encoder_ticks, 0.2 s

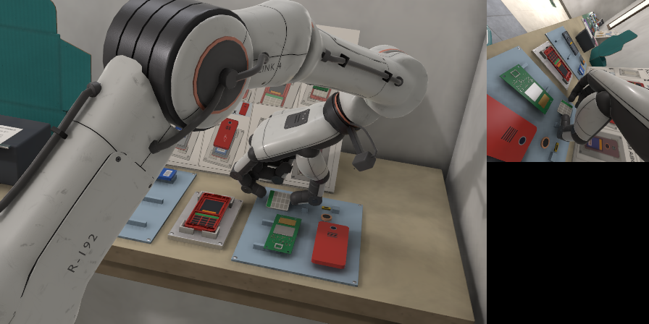R joints 31 37 71 13 97 -165, 682 -203 11, 33 -1 -94, 4 100 1, 22, tips 24 36 155, 24 97 157, 9 62 105, -14 57 94, -31 55 85. Torso joints 321. Base. Camera -205 -249 486, 90 11 -42, 17 -98 10
2403,2465,2854,2191,3148,170,22,24,36,155,24,97,157,9,62,105,-14,57,94,-31,55,85,321,0,0,2048

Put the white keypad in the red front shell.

2403,2465,2854,2191,3148,170,19,24,40,155,24,94,157,9,62,106,-14,58,94,-30,55,85,321,0,0,2048
